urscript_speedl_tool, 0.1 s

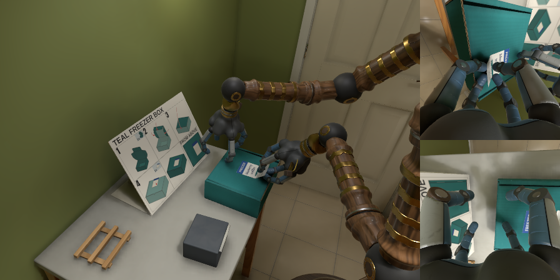R 77 732 963, -7 98 16, 32 17 -93, 101, tips 0 -60 179, 60 0 178, 0 60 179, -60 0 179. L 234 737 842, -57 77 29, -80 -45 -39, 23, tips 0 21 178, 21 -1 178, 0 -22 178, -20 0 177. Base. Camera 1671, 2 59 81, 100 -4 0

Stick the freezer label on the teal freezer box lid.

speedl(in_tool([0.000, 0.000, 0.000, 0.00, 0.00, 0.00]), a=5) # right
rq_move(122) # right
set_thumb([0.000, 0.000, 0.000]) # right
set_index([0.000, 0.000, 0.000]) # right
set_middle([0.000, 0.000, 0.000]) # right
set_ring([0.000, 0.000, 0.000]) # right
speedl(in_tool([-0.015, 0.003, -0.004, 0.02, 0.15, -0.07]), a=5) # left
rq_move(242) # left
set_thumb([0.000, 0.034, 0.021]) # left
set_index([0.045, 0.002, 0.027]) # left
set_middle([0.002, -0.050, 0.028]) # left
set_ring([-0.049, 0.000, 0.032]) # left
set_base([0.000, 0.000, 0.00])
